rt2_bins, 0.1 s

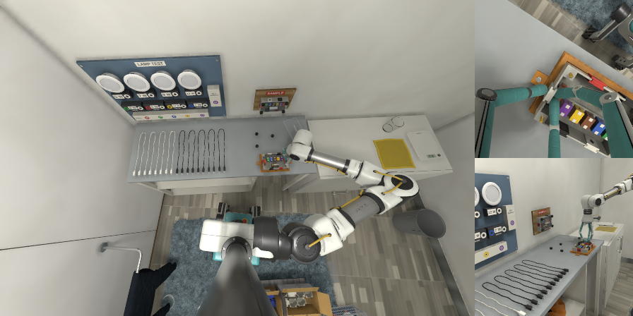R 486 -267 40, 1 -2 -100, -17 98 -2, 9, tips 0 -17 199, 5 4 198, -7 5 198. Base. Camera 105 4 1045, 34 4 -94, 10 -99 0

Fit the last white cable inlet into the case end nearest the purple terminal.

0 129 128 132 128 128 128 234 128 128 128 129 129 128 128 128 128 128 128 128
